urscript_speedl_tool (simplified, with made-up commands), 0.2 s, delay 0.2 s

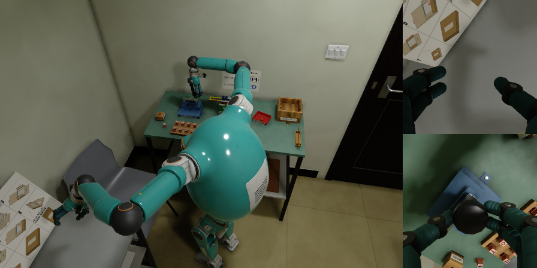R -86 1108 1492, 0 100 0, 51 0 -86, 35, tips 0 -26 145, 12 25 146, -12 25 146. L -588 1033 569, -54 83 -14, 72 54 43, 60, tips 0 40 145, 12 -38 147, -12 -38 146. Base. Camera 1257, -3 70 71, 100 4 0

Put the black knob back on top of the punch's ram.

right: speedl(in_tool([-0.077, -0.050, 0.002, 0.00, 0.00, 0.00]), a=5)
right: rq_move(214)
right: set_thumb([0.000, 0.000, 0.000])
right: set_index([0.000, 0.000, 0.000])
right: set_middle([0.000, 0.000, 0.000])
left: speedl(in_tool([0.000, 0.000, 0.000, 0.00, 0.00, 0.00]), a=5)
left: rq_move(132)
left: set_thumb([0.000, 0.000, 0.000])
left: set_index([0.000, 0.000, 0.000])
left: set_middle([0.000, 0.000, 0.000])
set_base([0.000, 0.000, 0.00])
